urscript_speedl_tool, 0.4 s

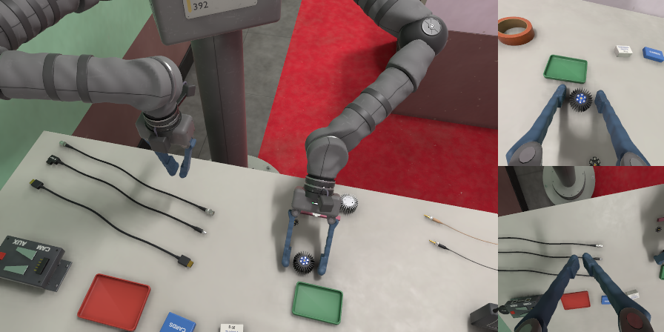R -170 675 473, 0 100 0, 97 0 -24, 8. L 103 797 303, -18 67 -72, -97 0 24, 62. Camera 820, -2 82 58, 100 2 0

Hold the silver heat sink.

speedl(in_tool([0.000, 0.000, 0.000, 0.00, 0.00, 0.00]), a=5) # right
rq_move(237) # right
speedl(in_tool([0.025, -0.010, -0.115, 0.00, 0.00, 0.00]), a=5) # left
rq_move(128) # left
